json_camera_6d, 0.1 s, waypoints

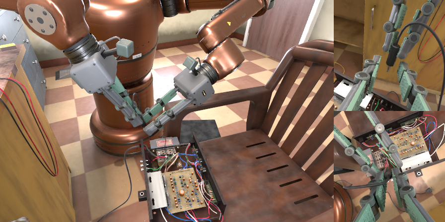R -80 12 492, 41 67 62, 11 64 -76, 14. L -46 30 520, -77 64 -2, -44 -51 74, 34. Camera 1006, -1 -81 -59
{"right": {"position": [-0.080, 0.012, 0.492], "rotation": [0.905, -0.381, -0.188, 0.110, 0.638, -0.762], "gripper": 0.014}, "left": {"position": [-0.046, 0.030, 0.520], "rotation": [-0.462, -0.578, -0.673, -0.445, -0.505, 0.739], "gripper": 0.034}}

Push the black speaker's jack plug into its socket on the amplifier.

{"right": {"position": [-0.080, 0.012, 0.492], "rotation": [0.905, -0.380, -0.189, 0.109, 0.639, -0.762], "gripper": 0.000}, "left": {"position": [-0.044, 0.028, 0.519], "rotation": [-0.466, -0.576, -0.672, -0.441, -0.507, 0.741], "gripper": 0.034}}
